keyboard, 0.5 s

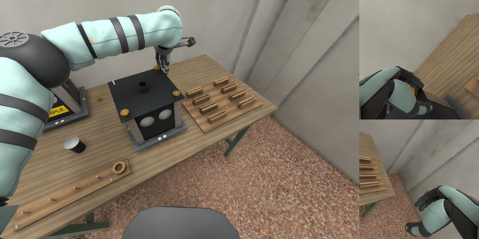R 428 178 252, 0 100 0, 60 0 80, 36, tips 12 15 104, 17 64 105, 4 64 105. L -66 301 489, 0 100 0, 47 0 -88, 35, tips 12 -17 105, 18 -62 106, 4 -67 106. Base. Head 2 42. Camera 1299, -1 80 60, 100 1 0

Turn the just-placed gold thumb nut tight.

R> a1 r1 s1 x1 L> a16 s21 q15 x5 middle 0 2 -1
